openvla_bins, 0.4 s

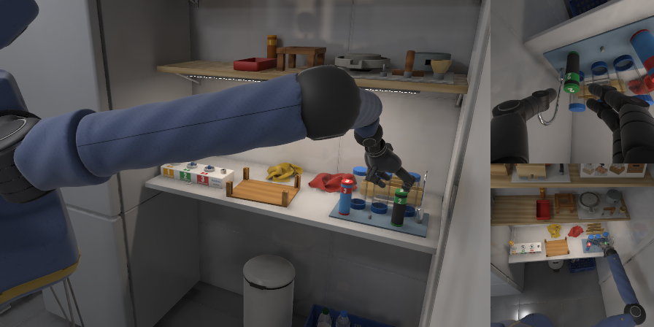R 478 63 1245, 52 56 64, -62 -26 74, 55, tips 0 -39 177, 15 38 178, -15 38 178. Base. Camera 652, 0 -94 -34

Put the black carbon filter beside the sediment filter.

149 149 151 130 124 127 91 128 128 128 128 128 128 128 128 128 128 128 128
